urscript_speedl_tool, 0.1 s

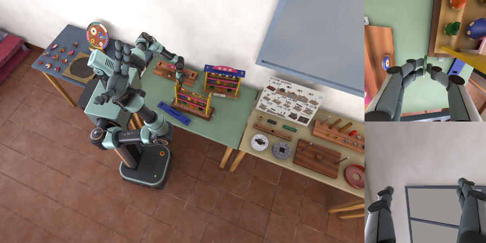R -186 466 362, 14 -93 -35, 38 -28 88, 126, tips 0 -75 146, 12 74 147, -12 74 147. L -67 1653 1163, -5 99 -15, -36 -16 -92, 0, tips 0 8 145, 12 -9 146, -12 -9 146. Base. Camera 2553, -2 90 44, 100 3 0

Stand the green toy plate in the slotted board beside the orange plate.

speedl(in_tool([0.000, 0.000, 0.000, 0.00, 0.00, 0.00]), a=5) # right
rq_move(0) # right
set_thumb([0.000, 0.000, 0.000]) # right
set_index([0.000, 0.000, 0.000]) # right
set_middle([0.000, 0.000, 0.000]) # right
speedl(in_tool([0.198, 0.046, -0.112, 0.07, 0.06, -0.26]), a=5) # left
rq_move(255) # left
set_thumb([0.000, 0.000, 0.000]) # left
set_index([0.000, 0.000, 0.000]) # left
set_middle([0.000, 0.000, 0.000]) # left
set_base([0.000, 0.000, 0.00])
